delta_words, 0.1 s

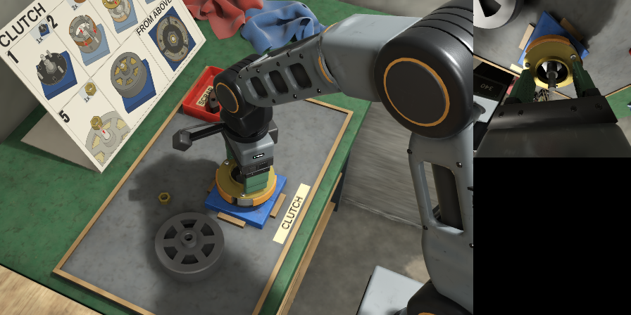R 2 730 565, 0 100 1, -37 -1 93, 66. Base. Camera 822, -1 78 63, 100 2 0

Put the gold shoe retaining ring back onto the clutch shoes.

R left 3 up 30 near 4 tipaway 0 B500500500
